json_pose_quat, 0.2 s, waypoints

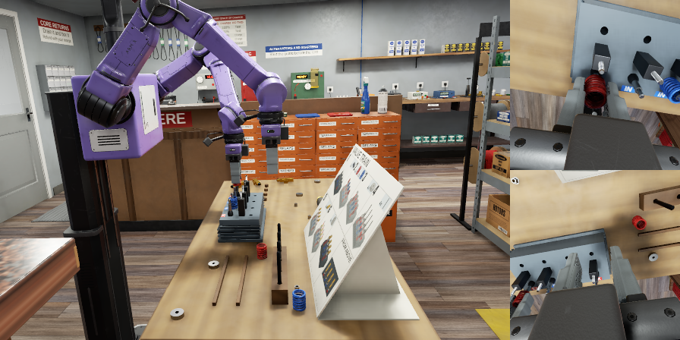R 510 -250 229, 0 0 -100, -11 -99 0, 38. L 402 -36 145, 0 1 -100, -10 -100 -1, 26. Base. Camera 439 -1238 474, 2 97 -25, 100 -3 -5
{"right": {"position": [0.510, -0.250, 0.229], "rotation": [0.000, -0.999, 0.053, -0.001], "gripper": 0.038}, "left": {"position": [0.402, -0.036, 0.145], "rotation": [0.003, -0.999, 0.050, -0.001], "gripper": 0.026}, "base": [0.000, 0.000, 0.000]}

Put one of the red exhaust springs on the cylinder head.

{"left": {"position": [0.402, -0.036, 0.118], "rotation": [0.002, -0.999, 0.050, -0.002], "gripper": 0.000}}
